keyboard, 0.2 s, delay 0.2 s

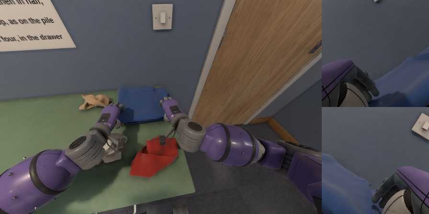R 14 401 324, -20 84 51, -21 -54 81, 51, tips 15 14 124, 21 80 126, 4 80 126, -13 80 121. L -179 401 295, 5 84 55, 4 55 -84, 50, tips 15 -14 124, 21 -79 125, 4 -79 125, -13 -80 122. Base. Head -9 49. Camera 1245, 0 75 66, 100 0 0

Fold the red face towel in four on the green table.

R> d1 r2 s2 k1 x1 L> r2 s2 k1
